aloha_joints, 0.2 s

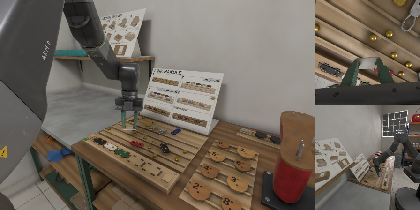R joints -6 52 73 5 62 -4, 607 12 69, -14 6 -99, 13 -99 -7, 38. Torso joints 460. Base. Camera 42 -203 381, 93 15 -35, 15 -99 -1
[-0.112, 0.912, 1.272, 0.080, 1.087, -0.064, 0.34, 0.460, 0.000, 0.000, 0.000]

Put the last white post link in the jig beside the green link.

[-0.103, 0.820, 1.478, 0.032, 0.929, 0.126, 0.27, 0.460, 0.000, 0.000, 0.000]
